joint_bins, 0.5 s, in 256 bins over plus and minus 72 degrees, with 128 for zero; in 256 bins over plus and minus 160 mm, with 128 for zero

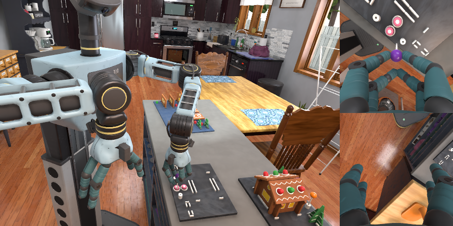R joints -14 102 30 135 -72 93 160, 332 -292 290, 0 0 -100, 36 93 0, 112, tips 19 -66 131, 19 66 131, -19 66 131, -19 -66 131. L joints 88 9 -104 91 -92 76 65, 411 -35 116, -1 1 -100, 95 -30 -1, 16, tips 19 16 130, 19 -16 130, -19 -4 129, -19 7 129. Torso joints 781. Base. Camera 557 -601 653, -29 86 -43, 93 35 8

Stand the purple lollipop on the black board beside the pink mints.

128 128 128 128 128 128 128 255 128 128 128 128 128 128 128 128 128 128 128 128 128 128 128 128 128 128 128 2 128 128 128 128 128 128 128 128 128 128 128 128 128 128 128 128
